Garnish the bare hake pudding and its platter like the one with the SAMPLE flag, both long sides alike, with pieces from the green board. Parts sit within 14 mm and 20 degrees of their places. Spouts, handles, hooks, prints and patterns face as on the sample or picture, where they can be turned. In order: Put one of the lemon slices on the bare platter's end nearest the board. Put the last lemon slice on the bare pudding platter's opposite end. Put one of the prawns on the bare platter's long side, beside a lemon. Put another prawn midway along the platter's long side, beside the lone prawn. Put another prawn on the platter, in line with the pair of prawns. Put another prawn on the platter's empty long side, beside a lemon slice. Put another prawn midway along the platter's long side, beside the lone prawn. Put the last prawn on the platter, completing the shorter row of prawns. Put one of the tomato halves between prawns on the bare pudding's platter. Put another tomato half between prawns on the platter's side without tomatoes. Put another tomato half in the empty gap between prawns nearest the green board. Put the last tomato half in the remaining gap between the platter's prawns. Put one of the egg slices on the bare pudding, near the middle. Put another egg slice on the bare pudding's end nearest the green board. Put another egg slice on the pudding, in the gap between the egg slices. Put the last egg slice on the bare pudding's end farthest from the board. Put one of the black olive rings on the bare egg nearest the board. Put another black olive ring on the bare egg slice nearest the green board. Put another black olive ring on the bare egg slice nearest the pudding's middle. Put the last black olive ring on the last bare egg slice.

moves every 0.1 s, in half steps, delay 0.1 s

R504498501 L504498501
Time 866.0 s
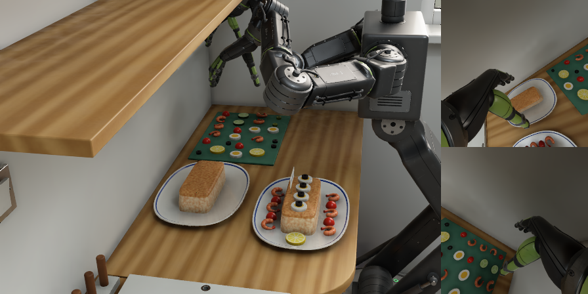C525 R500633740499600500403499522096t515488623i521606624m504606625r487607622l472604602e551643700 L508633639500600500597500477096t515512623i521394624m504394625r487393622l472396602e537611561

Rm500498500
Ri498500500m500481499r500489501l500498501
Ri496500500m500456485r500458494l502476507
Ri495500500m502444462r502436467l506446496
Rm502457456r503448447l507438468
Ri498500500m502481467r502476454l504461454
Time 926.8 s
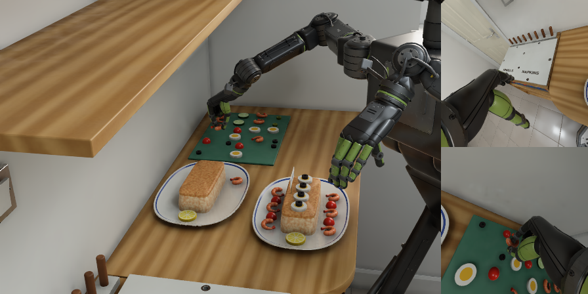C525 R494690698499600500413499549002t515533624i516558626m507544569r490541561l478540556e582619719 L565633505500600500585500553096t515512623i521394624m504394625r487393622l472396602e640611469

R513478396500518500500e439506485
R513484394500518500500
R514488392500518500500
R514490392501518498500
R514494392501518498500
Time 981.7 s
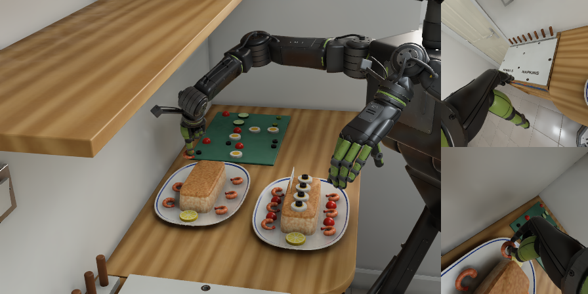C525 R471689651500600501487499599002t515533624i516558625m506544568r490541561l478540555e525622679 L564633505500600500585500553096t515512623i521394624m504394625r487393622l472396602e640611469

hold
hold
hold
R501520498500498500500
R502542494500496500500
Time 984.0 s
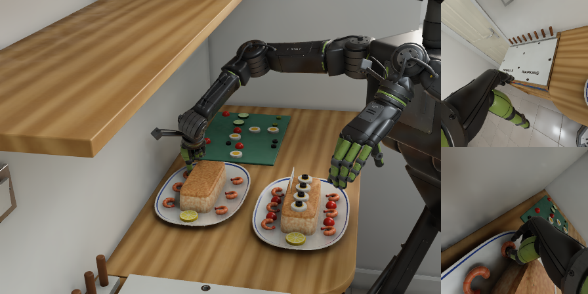C525 R470705650500600501487499599009t515528624i515562626m506544568r490541561l478540555e523628674 L564633505500600500585500553096t515512623i521394624m504394625r487393622l472396602e640611469

R502466505500498500500t500501500i500502500m500500501r500500501l500500501
R507456526501492498500m500499503r500500502l500500502
R509456542501486496500m500499504e520476542
R509470533501490496500r500500502l500500502e514478529
Rm500500502r500500502e502492505
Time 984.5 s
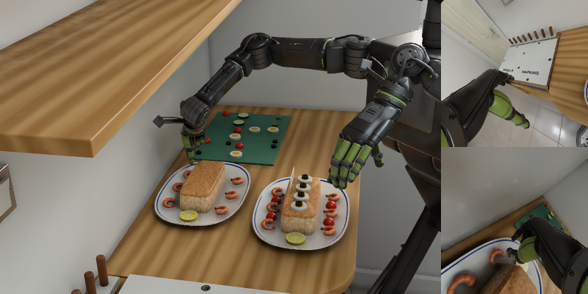C525 R471696656502600501481499598009t515529624i516564626m506543571r490541563l478540557e526624680 L565633505500600500585500553096t515512623i521394624m504394625r487393622l472396602e640611469

Rm500500502r500500502l501500502
Rr500500502
hold
Rm500501501r500499501l500499501
R504496500
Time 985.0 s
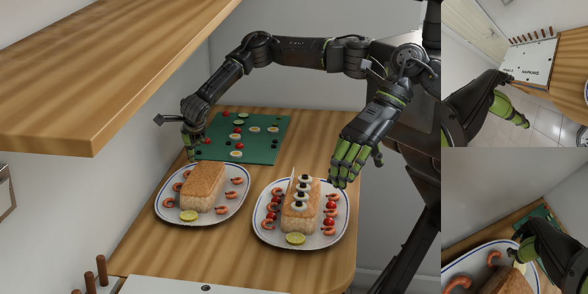C525 R471696656502600502480499598009t515529624i516564626m506543574r490541565l479540559e526623681 L564633504500600500585500553096t515512623i521394624m504394625r487393622l472396602e640611469

R504494500
hold
Rl501500500
hold
hold
R505494515501496498500t500493500i500508500
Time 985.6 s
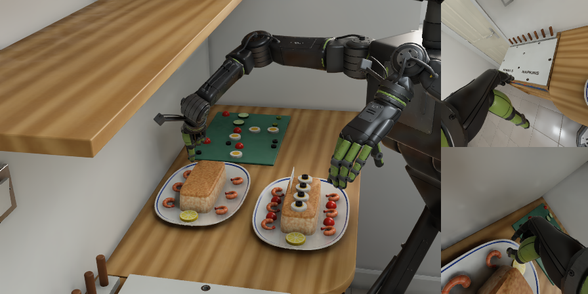C525 R472696656502600502480499598010t515529624i516564626m507544574r490540566l479539559e526623682 L564633505500600500585500553096t515512623i521394624m504394625r487393622l472396602e640611469

R507490533499492497500
R510484551500488496500
R513482565502484494500t500497500i499502500
R515484577502480494500
R516488586502478494500
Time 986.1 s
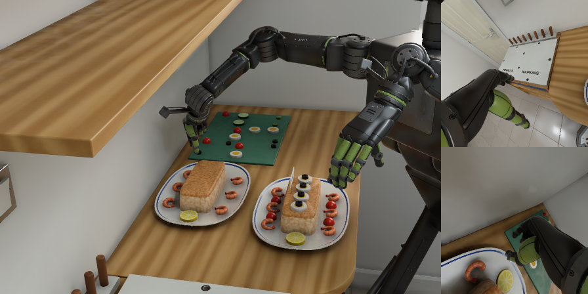C525 R474693668506600503470499595020t515522624i515572626m507544574r490540566l479539559e532621690 L565633505500600500585500553096t515512623i521394624m504394625r487393622l472396602e640611469

R517492588503478493500
R517498588503478493500
R517508588503478493500
R517518584504478495500
R516524575504480495500
